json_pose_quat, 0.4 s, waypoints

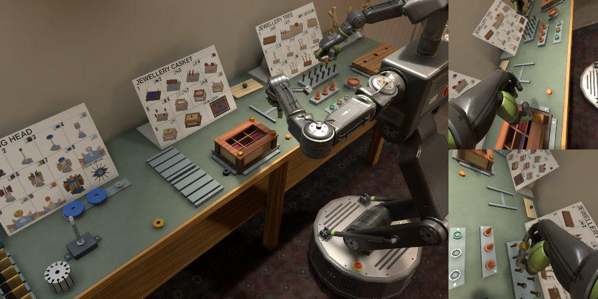R 480 -115 159, 2 0 -100, 60 80 1, 8, tips 18 31 106, 18 62 108, 7 45 63, -11 43 56, -22 42 51. L 354 323 159, 0 -1 -100, -64 77 -1, 16, tips 17 -25 107, 18 -69 107, 6 -43 74, -10 -41 66, -21 -39 60. Base. Camera -480 1329 1125, 57 -49 -67, -66 -75 -1
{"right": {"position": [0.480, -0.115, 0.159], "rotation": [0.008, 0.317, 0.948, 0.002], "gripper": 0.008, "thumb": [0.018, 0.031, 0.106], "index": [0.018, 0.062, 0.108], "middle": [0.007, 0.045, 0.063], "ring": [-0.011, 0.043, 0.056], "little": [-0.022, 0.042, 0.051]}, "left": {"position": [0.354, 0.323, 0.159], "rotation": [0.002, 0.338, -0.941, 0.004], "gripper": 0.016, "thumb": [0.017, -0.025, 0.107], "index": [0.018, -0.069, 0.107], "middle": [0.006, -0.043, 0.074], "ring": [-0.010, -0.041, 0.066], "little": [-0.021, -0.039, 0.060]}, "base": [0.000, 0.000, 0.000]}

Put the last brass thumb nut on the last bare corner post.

{"right": {"position": [0.456, -0.002, 0.163], "rotation": [0.008, 0.094, 0.996, 0.003], "gripper": 0.000, "thumb": [0.017, 0.036, 0.104], "index": [0.019, 0.054, 0.104]}, "left": {"position": [0.353, 0.323, 0.159], "thumb": [0.018, -0.025, 0.107], "middle": [0.006, -0.044, 0.074]}}
